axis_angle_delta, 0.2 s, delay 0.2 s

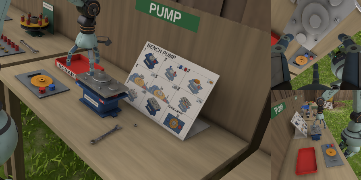R 399 -32 195, 0 -1 -100, -97 -23 0, 133, tips 0 -75 147, 65 37 147, -64 37 147. Base. Camera -324 -1022 758, 64 60 -48, 73 -68 12

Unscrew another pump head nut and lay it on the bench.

position: 0.0 0.0 -0.6; rotation: -0.49 -0.87 0.02 1.1; gripper: 10.4; thumb: 0.0 1.1 -0.1; index: -1.6 -0.9 -0.1; middle: 1.6 -0.9 -0.1
